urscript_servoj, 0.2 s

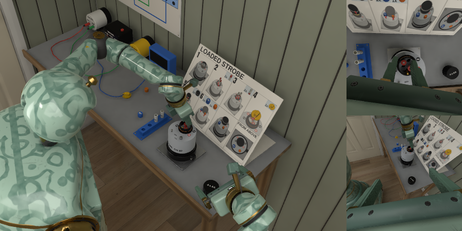R joints 56 43 -29 112 -104 93 -79, 459 -114 326, 4 85 -53, 96 12 26, 110. L joints 95 53 -97 109 -140 89 42, 526 266 154, 32 6 -95, 14 -99 -2, 30. Torso joints 315. Base. Camera 127 -622 1186, 25 64 -72, 94 -35 1
servoj([0.9837, 0.7504, -0.5047, 1.9568, -1.8092, 1.6234, -1.3743]) # right
rq_move(0) # right
servoj([1.6504, 0.9290, -1.6974, 1.9091, -2.4376, 1.5542, 0.7336]) # left
rq_move(185) # left
set_torso([0.315])
set_base([0.000, 0.000, 0.0000])

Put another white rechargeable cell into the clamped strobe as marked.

servoj([1.6639, 0.9401, -1.6940, 1.9175, -2.4293, 1.5652, 0.7214]) # left
